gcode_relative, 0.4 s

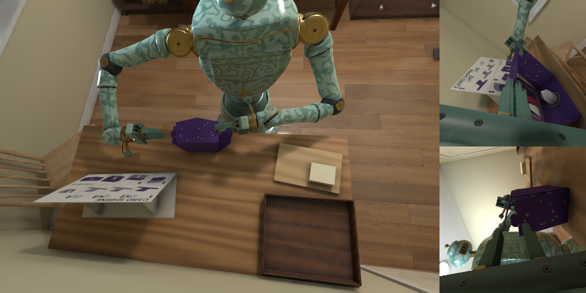R 398 -366 131, 3 100 0, 7 -1 -100, 32. L 390 -117 152, 10 -99 -6, -42 1 -91, 1. Base. Camera 758 -12 996, -32 -11 -94, 0 99 -12

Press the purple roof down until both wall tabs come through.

T1 G91 G1 X7.0 Y24.4 Z-3.8 A0.7 B23.8 C0.2 S32.3
T2 G91 G1 X0.0 Y0.0 Z0.0 A0.0 B0.0 C0.0 S0.2
